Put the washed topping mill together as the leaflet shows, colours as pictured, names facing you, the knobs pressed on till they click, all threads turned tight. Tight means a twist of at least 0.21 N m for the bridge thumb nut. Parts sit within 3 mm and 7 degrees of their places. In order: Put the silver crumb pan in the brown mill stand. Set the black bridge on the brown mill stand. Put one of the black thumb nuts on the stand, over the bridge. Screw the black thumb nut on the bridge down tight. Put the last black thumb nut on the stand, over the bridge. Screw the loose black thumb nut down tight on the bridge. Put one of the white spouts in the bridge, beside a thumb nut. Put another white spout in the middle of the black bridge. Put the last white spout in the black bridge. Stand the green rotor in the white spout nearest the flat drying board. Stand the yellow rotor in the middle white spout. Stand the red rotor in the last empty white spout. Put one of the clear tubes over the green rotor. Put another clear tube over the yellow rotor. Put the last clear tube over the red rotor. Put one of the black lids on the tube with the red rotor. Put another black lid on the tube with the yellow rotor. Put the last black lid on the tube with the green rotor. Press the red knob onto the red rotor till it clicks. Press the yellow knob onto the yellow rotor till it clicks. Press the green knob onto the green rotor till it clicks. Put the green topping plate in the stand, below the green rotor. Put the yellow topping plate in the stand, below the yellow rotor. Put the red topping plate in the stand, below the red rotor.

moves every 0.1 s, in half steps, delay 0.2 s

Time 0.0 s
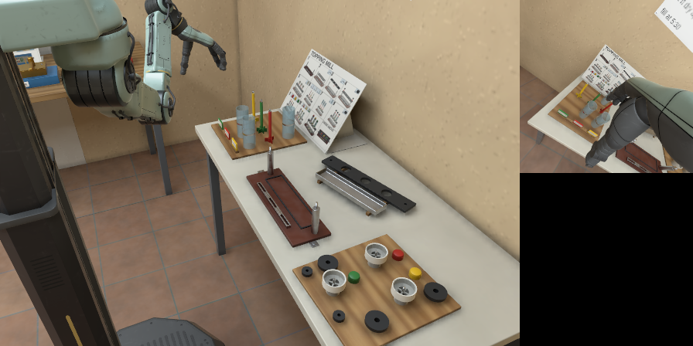C535 R447644616500600500592500540116t519487648i527625649m505626650r484626645e420643535

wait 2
Ri501500500m501500500r500488501
Ri502500500m502500500r500451492
Ri503500500m502500500r502429465
Rm502500500r503438437
Rr503470444
Rr501494468
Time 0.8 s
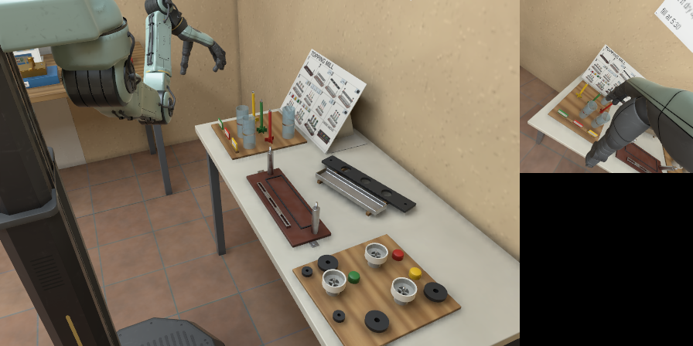C535 R447644616500600500592500540116t519487648i529625649m507626650r483578637e420643535

hold
hold
Rr500500499
R500502500e500496496
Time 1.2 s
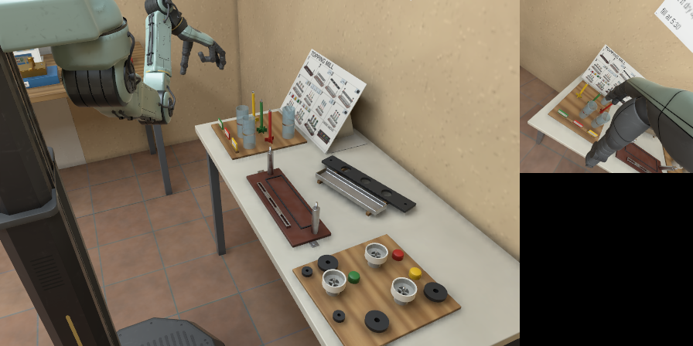C535 R447644616500600500592500540116t519487647i530625649m508626650r486548580e420643535

Re501490491
Re500486488
Re501486487
R501500498e501486487
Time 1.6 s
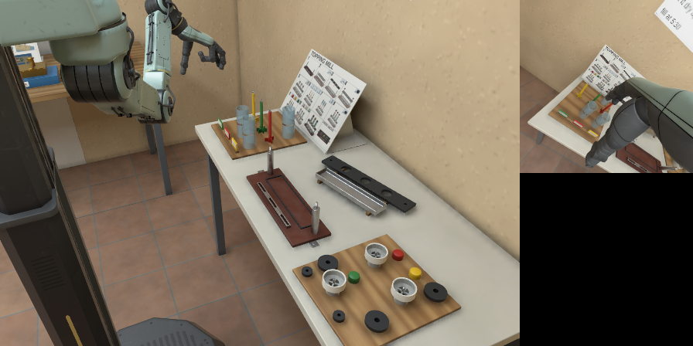C535 R447644616500600500592500540116t519487647i530625649m508626650r486548580e420642534

Re500486488
hold
R500500500
hold
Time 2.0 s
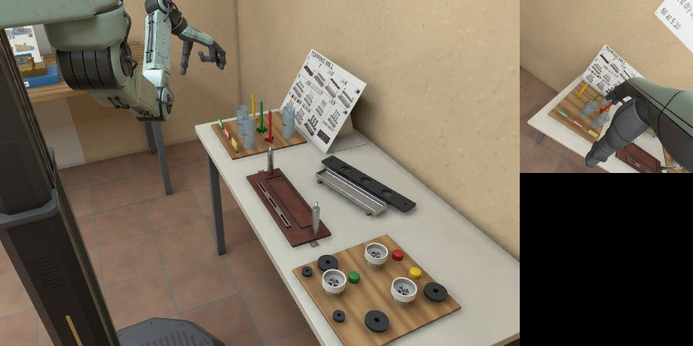C535 R447644616500600500592500540116t519487647i530625649m508626650r486548580e420639531

hold
hold
R514504488t500503501i500494501m500497500
R533512475500498500500t500506501i500491501m500493500
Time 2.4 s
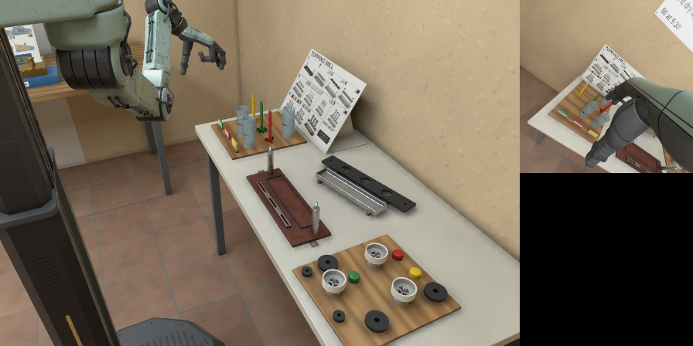C535 R447644616500600500592500540116t519487647i530625649m508626650r486548580e420638531

R552520466500496500500t500509501i500489500m500490500
R565524457500496500500t500511501i500490500m500489500
R573528450500496500500t500511500i500490500m500489500
R577532448500496500500t500511500i500489500m500489500
